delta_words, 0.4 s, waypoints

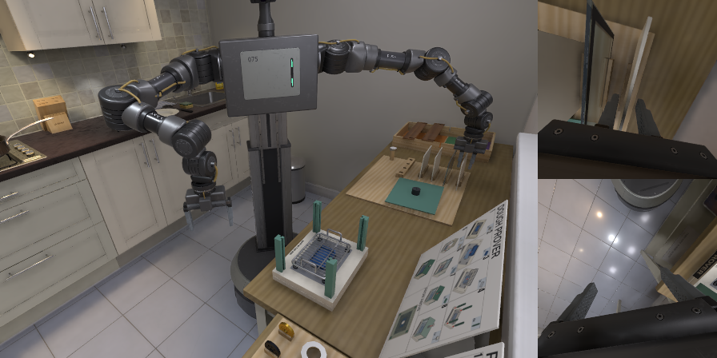R -209 527 716, 0 100 0, 99 0 13, 110. L 830 583 1136, 0 100 0, 79 0 -62, 30. Base. Camera 1413, -3 47 88, 100 6 0

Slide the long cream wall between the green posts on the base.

R down 1 L left 2 down 6 cw 1 close 30 B500500500
